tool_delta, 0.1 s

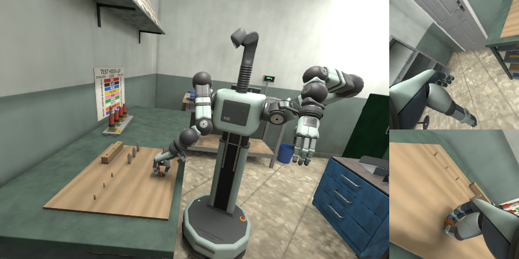R -91 432 620, 1 100 0, -98 0 18, 9, tips 13 27 104, 20 50 105, 5 48 105, -8 34 52. L 336 214 477, 0 100 0, 41 0 91, 81, tips 13 10 103, 18 -89 104, 3 -89 105, -11 -90 102. Base. Camera 455, 4 34 94, 99 -11 0

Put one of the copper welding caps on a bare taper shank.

R500501490500500500491t500508498i499497499m500496498r500500498 L500500500500500500500 B500500500
